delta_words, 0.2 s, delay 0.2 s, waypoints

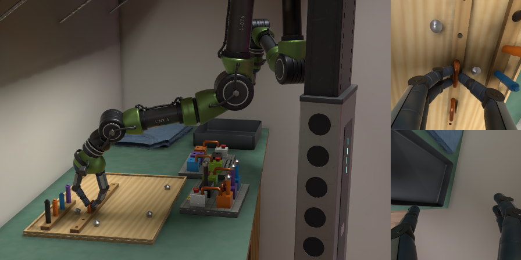R 200 387 2351, -21 67 71, -18 -74 64, 126, tips 0 -75 146, 12 74 147, -12 74 147. L -298 613 1577, 0 100 0, -99 0 16, 7, tips 0 12 146, 12 -12 147, -12 -11 147. Base. Camera 1481, 0 25 97, 100 0 0

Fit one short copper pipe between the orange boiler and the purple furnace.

R right 0 tipaway 0t500500500i500500500m500500500 L up 8 tipaway 0 close 7t500489495i500508497m500509497 B500500500
